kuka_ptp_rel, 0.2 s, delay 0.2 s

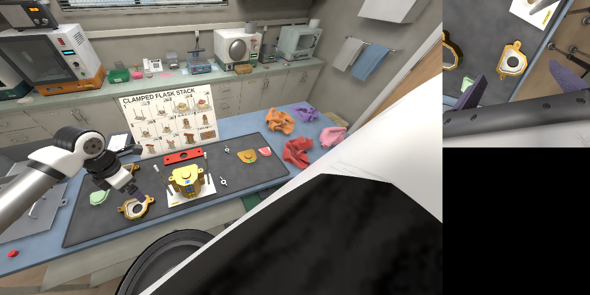R joints -80 97 80 131 78 93 15, 585 83 155, 0 -1 -100, -92 -40 1, 110. Torso joints 671. Base. Camera 235 -44 610, 55 -37 -75, -56 -83 0

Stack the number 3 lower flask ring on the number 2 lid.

PTP_REL {A1 -0.92, A2 -1.69, A3 3.79, A4 -0.95, A5 3.72, A6 -1.78, A7 2.04}
